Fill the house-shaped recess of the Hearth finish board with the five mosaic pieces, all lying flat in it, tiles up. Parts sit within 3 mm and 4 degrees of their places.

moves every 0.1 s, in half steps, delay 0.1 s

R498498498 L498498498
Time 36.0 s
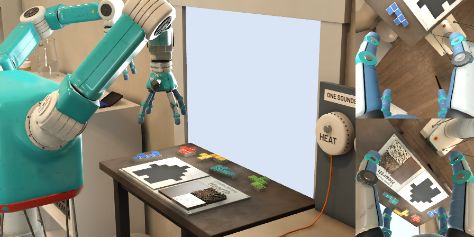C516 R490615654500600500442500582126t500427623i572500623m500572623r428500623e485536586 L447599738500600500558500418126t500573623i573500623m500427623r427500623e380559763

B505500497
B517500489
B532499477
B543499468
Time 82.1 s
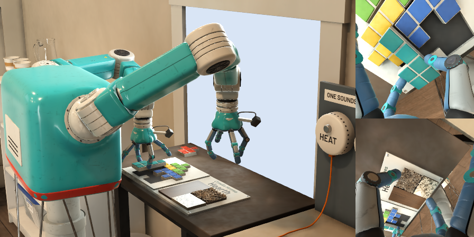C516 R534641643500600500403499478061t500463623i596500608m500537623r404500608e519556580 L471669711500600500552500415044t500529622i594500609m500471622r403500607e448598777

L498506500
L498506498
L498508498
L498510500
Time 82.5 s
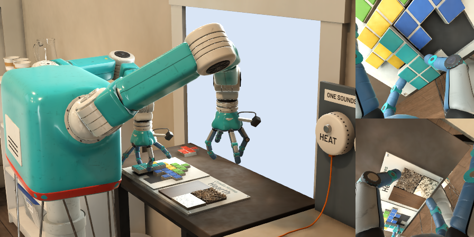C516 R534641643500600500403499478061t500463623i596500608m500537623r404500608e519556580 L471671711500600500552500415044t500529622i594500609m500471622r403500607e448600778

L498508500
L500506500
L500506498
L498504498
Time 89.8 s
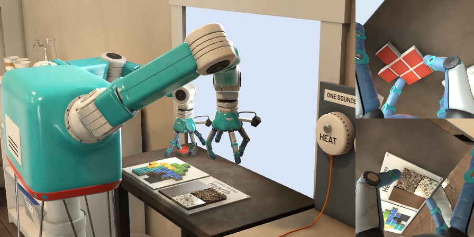C516 R534641643500600500403499478061t500463623i596500608m500537623r404500608e519556580 L505676763500600500562500422045t500527623i588500614m500469623r416500618e439603785

Li512500491r495500496
Li513500490
Li511500491r494500496
Li505500495
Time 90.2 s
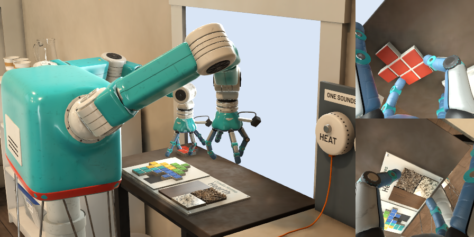C516 R534641643500600500403499478061t500463623i596500608m500537623r404500608e519556580 L505676763500600500562500422045t500527623i593500611m500469623r417500619e439603785

Lr494500496
Lr495500496
Lr495500496
hold
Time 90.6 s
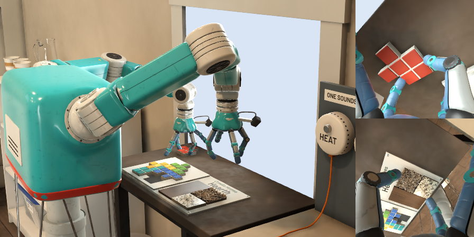C516 R534641643500600500403499478061t500463623i596500608m500537623r404500608e519556580 L505676763500600500562500422045t500527623i598500607m500469623r413500616e439603785

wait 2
L498484500
L498468496
L492456476500500498500
L482452454
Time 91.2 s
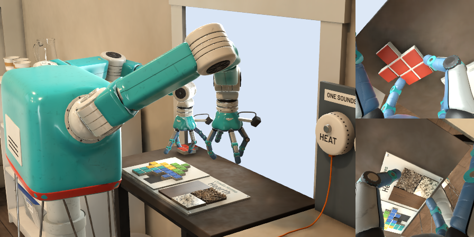C516 R534641643500600500403499478061t500463623i596500608m500537623r404500608e519556580 L505673763500600500562500422045t500527623i598500607m500469623r413500616e439601785

L472458432
L466468414
L462478404500498500500
L462482402
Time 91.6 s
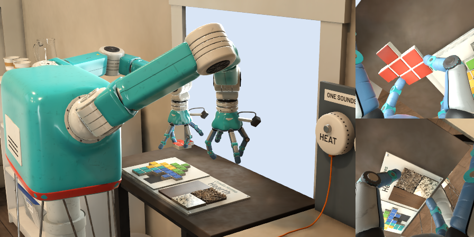C516 R534641643500600500403499478061t500463623i596500608m500537623r404500608e519556580 L500665749500600500562500422045t500527623i598500607m500469623r413500616e439596785

L462488402
L462492402
L462494402
L462496402
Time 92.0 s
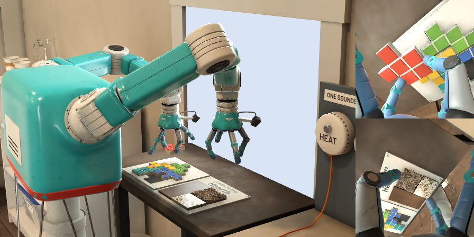C516 R534641643500600500403499478061t500463623i596500608m500537623r404500608e519556580 L492663728501600500563500422045t500527623i598500607m500469623r413500616e444595781

L462500402500498500500
L462504404
L462508410e544506444
L466510420e540506444
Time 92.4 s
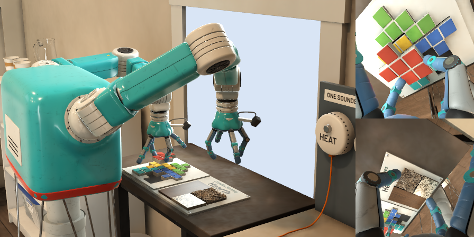C516 R534641643500600500403499478061t500463623i596500608m500537623r404500608e519556580 L484663707500600501563500423045t500527623i598500607m500469623r412500616e454596771

L474514438
L482518458
L492510478
hold
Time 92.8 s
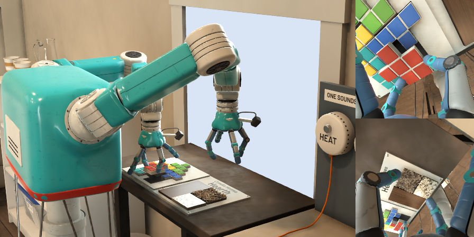C516 R534641643500600500403499477061t500463623i596500608m500537623r404500608e519557580 L478667693500600501563500423045t500527623i598500607m500469623r412500616e461598761

hold
hold
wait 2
L498502502
L498506502
